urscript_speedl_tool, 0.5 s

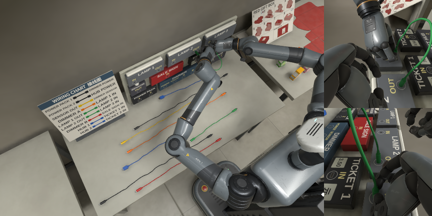R 281 1017 876, -46 60 66, -88 -23 -41, 0, tips 17 34 108, 25 55 109, 6 45 63, -14 43 56. L 203 951 764, -38 64 67, -76 20 -62, 9, tips 17 -29 107, 25 -64 109, 6 -44 75, -13 -40 67. Base. Camera 1279, 0 90 43, 100 0 0

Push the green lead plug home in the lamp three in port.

speedl(in_tool([0.005, -0.001, -0.002, 0.00, 0.00, 0.00]), a=5) # right
rq_move(255) # right
set_thumb([0.000, 0.000, 0.000]) # right
set_index([0.000, 0.000, 0.000]) # right
set_middle([0.000, 0.000, 0.000]) # right
set_ring([0.000, 0.000, 0.000]) # right
speedl(in_tool([0.000, 0.000, 0.000, 0.00, 0.00, 0.00]), a=5) # left
rq_move(231) # left
set_thumb([0.000, 0.000, 0.000]) # left
set_index([0.000, 0.000, 0.000]) # left
set_middle([0.000, 0.000, 0.000]) # left
set_ring([0.000, 0.000, 0.000]) # left
set_base([0.000, 0.000, 0.002])
